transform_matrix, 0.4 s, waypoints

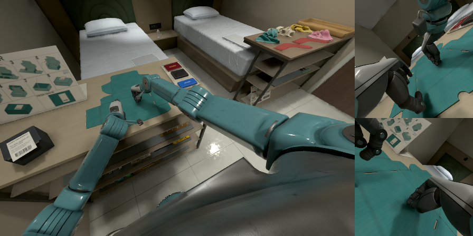R 713 -52 15, 8 18 -98, 92 36 14, 0, tips 13 48 121, 22 48 125, 3 45 121. L 610 45 59, 45 0 -89, -89 1 -45, 31, tips 16 -15 108, 16 -79 108, 6 -43 74. Base. Head -27 53. Camera 141 -33 529, 54 -27 -80, -45 -89 0
right matrix: -0.376 0.924 0.076 0.713 0.917 0.358 0.177 -0.052 0.136 0.136 -0.981 0.015; gripper: 0.000; thumb: 0.013 0.048 0.121; index: 0.022 0.048 0.125; middle: 0.003 0.045 0.121
left matrix: -0.009 -0.893 0.451 0.610 -1.000 0.009 -0.002 0.045 -0.002 -0.451 -0.893 0.059; gripper: 0.031; thumb: 0.016 -0.015 0.108; index: 0.016 -0.079 0.108; middle: 0.006 -0.043 0.074
base: 0.000 0.000 0.000
head: -0.470 0.930

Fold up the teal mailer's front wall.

right matrix: -0.373 0.927 0.044 0.704 0.917 0.362 0.167 -0.055 0.139 0.103 -0.985 -0.007; thumb: 0.018 0.070 0.110; index: 0.019 0.030 0.115; middle: 0.004 0.041 0.121
left matrix: -0.022 -0.986 0.167 0.583 -1.000 0.022 -0.003 0.046 -0.001 -0.167 -0.986 0.028; middle: 0.006 -0.044 0.074
